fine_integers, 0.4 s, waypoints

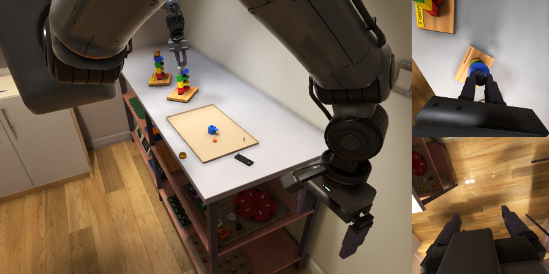R 346 -523 258, 0 0 -100, 0 -100 0, 94. L 514 610 179, 14 7 -99, 88 -47 9, 23. Base. Camera 23 -733 686, 34 75 -57, 90 -43 -3
34619,-52311,25839,-31408,-5,-3,9400,51369,60978,17885,26710,16130,2475,2325,0,0,0

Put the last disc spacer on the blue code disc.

34583,-52371,25864,-31413,-4,2,9400,51270,60533,17425,28153,16279,4020,0,0,14,-2
